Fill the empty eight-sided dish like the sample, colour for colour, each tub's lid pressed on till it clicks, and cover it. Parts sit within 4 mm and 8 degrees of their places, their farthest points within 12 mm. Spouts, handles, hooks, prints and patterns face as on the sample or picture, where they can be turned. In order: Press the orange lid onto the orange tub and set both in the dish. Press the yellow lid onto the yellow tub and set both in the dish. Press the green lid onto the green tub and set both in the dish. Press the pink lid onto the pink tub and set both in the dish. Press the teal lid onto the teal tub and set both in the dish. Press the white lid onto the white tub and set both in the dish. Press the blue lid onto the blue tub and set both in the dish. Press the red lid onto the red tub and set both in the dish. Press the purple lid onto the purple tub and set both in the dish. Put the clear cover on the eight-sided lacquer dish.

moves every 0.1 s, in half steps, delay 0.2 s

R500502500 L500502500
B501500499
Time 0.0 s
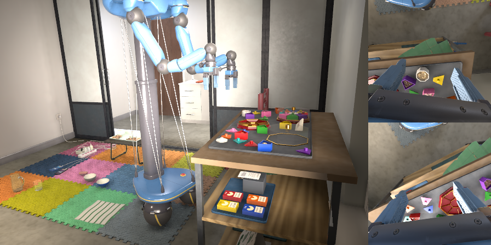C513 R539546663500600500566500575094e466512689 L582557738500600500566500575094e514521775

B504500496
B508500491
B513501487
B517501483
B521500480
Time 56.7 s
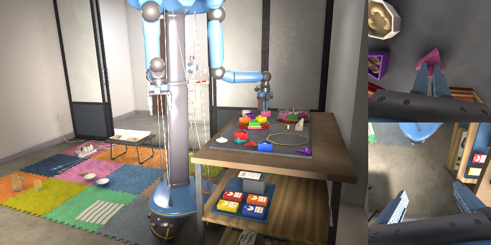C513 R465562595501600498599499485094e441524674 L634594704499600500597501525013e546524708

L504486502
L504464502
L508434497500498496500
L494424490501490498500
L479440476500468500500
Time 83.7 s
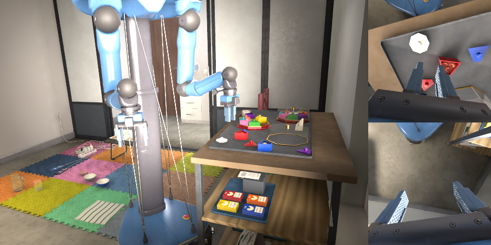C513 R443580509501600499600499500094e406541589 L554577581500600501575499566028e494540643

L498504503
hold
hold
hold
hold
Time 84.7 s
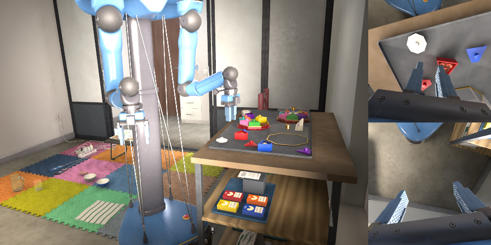C513 R445579511501600499600499500094e407541589 L555577583500600500575500566028e494540644

R477528463500514500500 L448556497500498500500
R480522470500512500500 L454550499500498500500
R484516481500508500500 L468536499498498499500
R490510493 L484520501497498500500
hold
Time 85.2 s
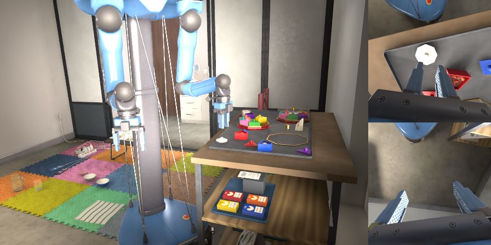C513 R441583503500600500600500491094e409541584 L545587581500600501574499568028e491539651

R496504502500500500500
hold
R498504503
hold
R498504506 L500504507
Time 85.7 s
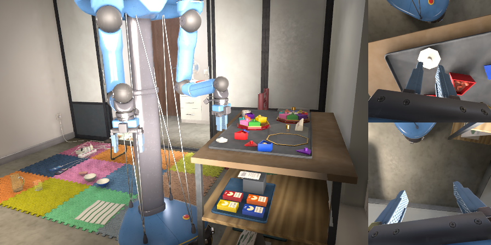C513 R440584502500600500599500489094e410541583 L543589581500600500573500568028e491539652

R500504507 L500506510
R500504507
L500506507
hold
R498504503
hold
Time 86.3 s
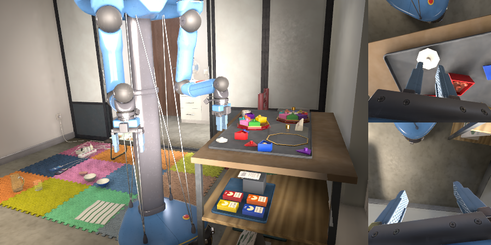C513 R440584502500600500599500489094e410541584 L543589582500600500573500568028e490539652

L496522502
L496546499
L496556499
L499554502500500500472
L499542504
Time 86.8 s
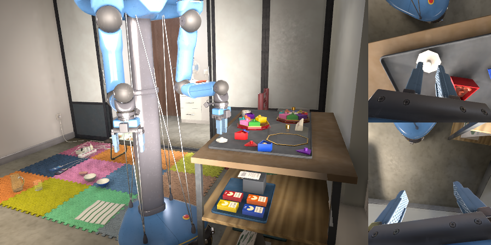C513 R440584502500600500599500489094e410541584 L543593581500600500573500568028e490539653

L499526504
L498512503
hold
hold
hold
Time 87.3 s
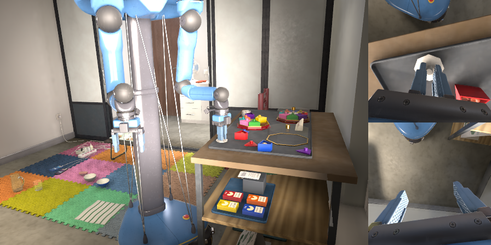C513 R440584502500600500599500489094e410541584 L543602581500600500573500568014e491539652

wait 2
L498488506
L498466506
L501444506
L509434509
L527446517500502500500
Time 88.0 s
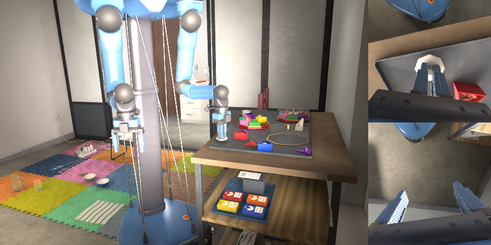C513 R440584502500600500599500489094e410541584 L543598581500600500573500568013e490539653

L548466530500504500500
L571486542500506500500
L587500554501506498500
L593506563501506498500
L593504566501506498500
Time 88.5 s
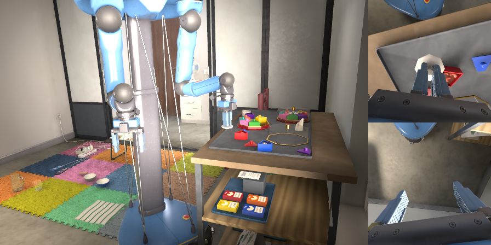C513 R440584502500600500599500489094e410541584 L553584586500600499575501566013e490540647

L592504570501506498500
L589504575501506498500
L584504579500506500500
L580504583500506500500
L577504588501506498500
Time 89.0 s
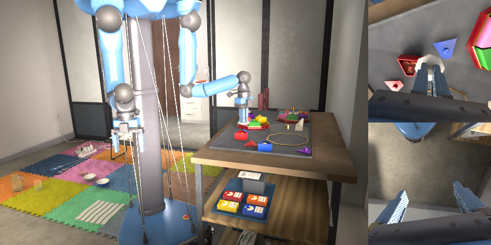C513 R440584502500600500599500489094e410541584 L577584603500600499579500561013e499541636

L571504592503506500500
L564504596503506500500
L557502599500506500500
L552502602500506500500
L546502606501506498500
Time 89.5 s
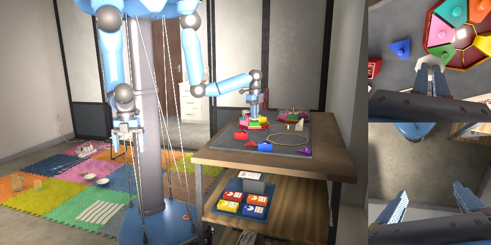C513 R440584502500600500599500489094e410541584 L597585625500600500582500557013e514541635

L537504609501506498500
L530504608502508501500
L523502611502508501500
L516502613500506500500
L509504613500506500500
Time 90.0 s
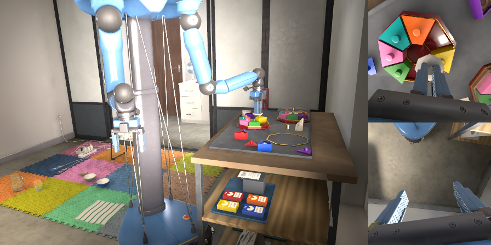C513 R440584502500600500599500489094e410541584 L608585653500600500586500551013e527538641

L504504612500506500500
L499502613502506501500
L494502612503506500500
L488502611501506498500
L484502607500506500500
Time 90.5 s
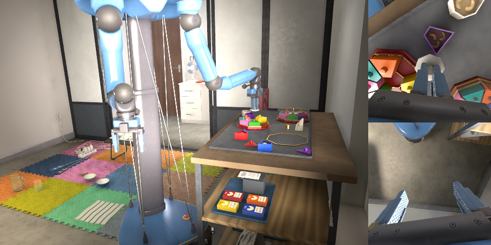C513 R440584502500600500599500489094e410541584 L610585683500600499589500546013e536534653

L481502600500506500500
L481504590502506501500
L487504565502504501500
L492502538500504500500
L495502516
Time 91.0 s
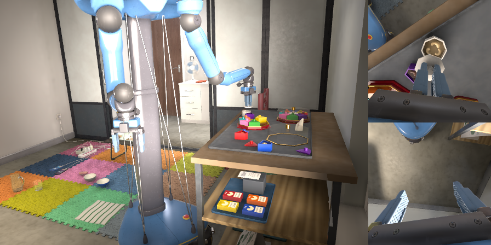C513 R440584502500600500599500489094e410541584 L606585708501600499591500541013e540527667

L500504507
L500504503
hold
L500506503
L500522503
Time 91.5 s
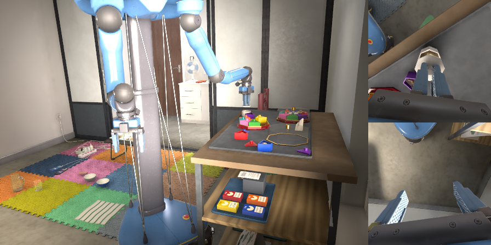C513 R440584502500600500599500489094e410541584 L605585715500600500592500539013e541526669

L500536503
L502538504
L502532504
L500526503
L500522503
